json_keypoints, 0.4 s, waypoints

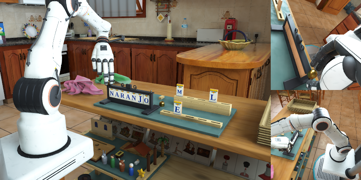R 545 123 130, 1 2 -100, -74 -67 -2, 38, tips 21 37 177, 34 96 178, 9 95 178, -14 58 89, -31 56 78. Camera -351 -651 425, 79 54 -29, 56 -83 -1
{"arm": {"points": [543.9, 120.0, 249.5, 566.0, 142.0, 130.1, 523.2, 103.3, 129.0], "thumb": [21.0, 36.5, 176.6], "index": [34.0, 96.0, 177.7], "middle": [8.9, 95.2, 177.9], "ring": [-14.0, 57.7, 88.6], "little": [-30.6, 56.4, 78.4]}}

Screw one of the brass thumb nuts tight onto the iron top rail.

{"arm": {"points": [543.7, 120.6, 250.3, 542.1, 150.2, 130.5, 546.1, 92.9, 130.1], "thumb": [21.1, 36.6, 176.6], "index": [34.0, 95.3, 177.7], "middle": [8.9, 95.3, 177.9], "ring": [-13.9, 57.2, 93.2], "little": [-29.7, 54.4, 82.3]}}
